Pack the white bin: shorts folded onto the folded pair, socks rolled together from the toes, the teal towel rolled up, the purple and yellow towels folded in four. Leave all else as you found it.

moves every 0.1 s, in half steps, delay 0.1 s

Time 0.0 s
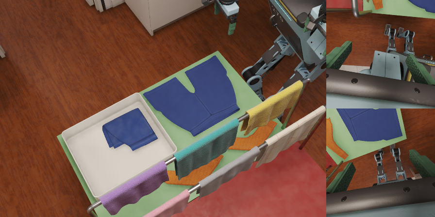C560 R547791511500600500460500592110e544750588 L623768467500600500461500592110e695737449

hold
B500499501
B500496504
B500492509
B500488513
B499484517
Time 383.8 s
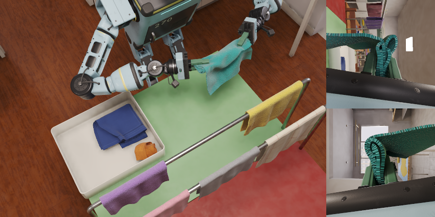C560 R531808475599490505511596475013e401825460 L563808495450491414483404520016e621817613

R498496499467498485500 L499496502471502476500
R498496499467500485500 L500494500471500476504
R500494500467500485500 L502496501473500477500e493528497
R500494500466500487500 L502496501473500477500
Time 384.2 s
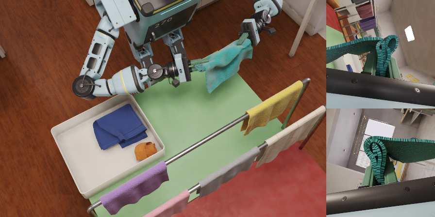C560 R531807475598481509521585452013e402831463 L563807495447482417466415540016e620821612

R500496500466500487500 L502498501471500476500
R498496499465498484500 L499496502471500476500
R498496499465498484500 L500498500473500477500
R500496500467500485500 L500498500473502477500
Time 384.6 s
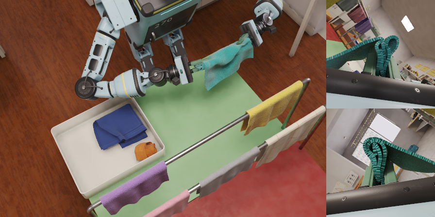C560 R531806475595474516530568432013e403835464 L563806495443474422453432556016e619827611

R500496500467500485500 L502498501472502474500
R498496499467500485500 L502498501472500474500
R498496499467500485500 L502496501471500476500
R498496499467500485500e515524511 L499498502471500476500
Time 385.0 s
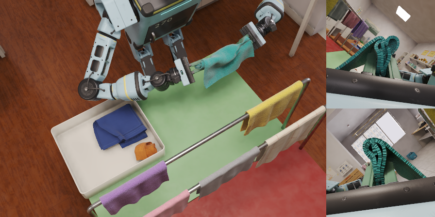C560 R531806475592469523535545418013e405840466 L563806495437470428443455569015e618829609

R500496500467500485500 L502500501473500477500
R500496500467500485500 L502498501473500477500
R498498499465500484500 L502498501471500476500
R498496499465500484500 L502498501471500476500
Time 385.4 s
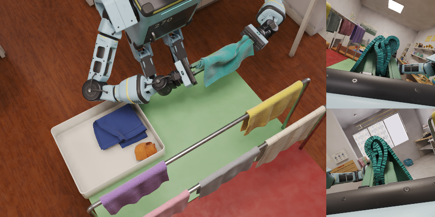C560 R531805475589466531539519410013e409844468 L563805495432467435437481575015e617832606

R498498499474500489500 L502500501478500481504
R498498499
hold
R498498499500500500500
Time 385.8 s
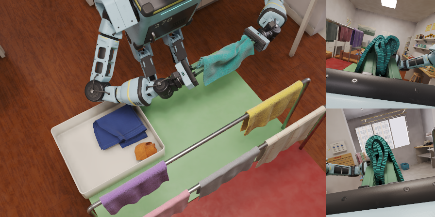C560 R531805475587465536540503408012e411846468 L563805495428466439436497577015e616834603

hold
hold
hold
hold
hold
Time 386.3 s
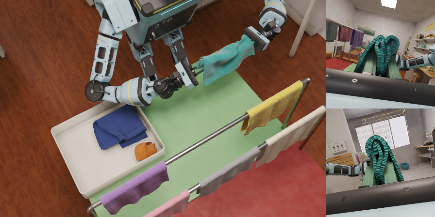C560 R532805475587466536540503408012e411846468 L563805495428466439436497577015e616834604

hold
hold
hold
hold
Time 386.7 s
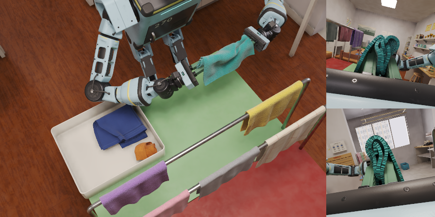C560 R532805475587466536540503408012e411846468 L563805495428466439436497577015e616834604

hold
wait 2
Re494488495
Re489474486
Re487466481
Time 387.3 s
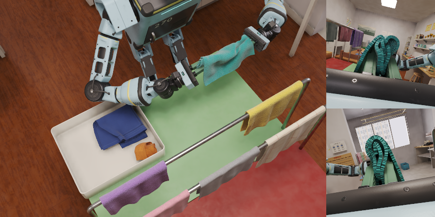C560 R532805475587466536540503408012e411845468 L563805495428466439436497577015e616834604

R497500497e487464481 L502500501
R497500497e488464483
R497500497499502502500e488464483
Re490466484 L502500501
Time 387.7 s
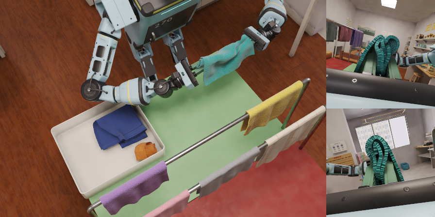C560 R531805475586465537540503408012e409838464 L563805495428466439436497577015e616834604

Re491466485
R496500498e493464486
Re493462486
Re495462487
